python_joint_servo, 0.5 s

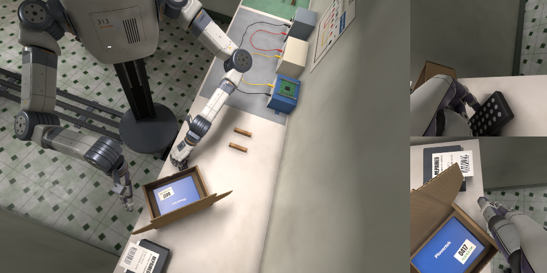R joints 59 24 -48 86 50 -95 126, 651 -90 997, 17 69 -70, 29 -71 -64, 29, tips 56 104 74, 27 144 97, 5 153 102, -17 145 97, -40 123 85. L joints 57 38 -83 92 73 -36 -45, 551 69 814, 35 1 -94, -3 100 0, 22, tips 14 -20 124, 15 -72 125, 6 -43 70, -10 -40 62, -21 -40 56. Torso joints 730. Base. Camera 831 -33 1720, -36 26 -90, 39 91 10
right.servo_j([1.037, 0.416, -0.835, 1.495, 0.876, -1.659, 2.198])
right.gripper.move(0.029)
right.move_thumb(0.056, 0.104, 0.074)
right.move_index(0.027, 0.144, 0.097)
right.move_middle(0.005, 0.153, 0.102)
right.move_ring(-0.017, 0.145, 0.097)
right.move_little(-0.040, 0.123, 0.085)
left.servo_j([0.993, 0.665, -1.452, 1.613, 1.266, -0.637, -0.783])
left.gripper.move(0.022)
left.move_thumb(0.014, -0.020, 0.124)
left.move_index(0.015, -0.072, 0.125)
left.move_middle(0.006, -0.043, 0.070)
left.move_ring(-0.010, -0.040, 0.062)
left.move_little(-0.021, -0.040, 0.056)
torso.move(0.730)
base.move(0.000, 0.000, 0.000)

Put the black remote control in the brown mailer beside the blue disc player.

right.servo_j([1.037, 0.417, -0.835, 1.498, 0.876, -1.659, 2.199])
right.move_ring(-0.018, 0.145, 0.098)
left.servo_j([1.025, 0.683, -1.437, 1.658, 1.269, -0.681, -0.751])
left.gripper.move(0.007)
left.move_thumb(0.016, -0.042, 0.119)
left.move_index(0.018, -0.050, 0.119)
left.move_middle(0.006, -0.043, 0.063)
left.move_ring(-0.010, -0.041, 0.057)
left.move_little(-0.021, -0.041, 0.052)
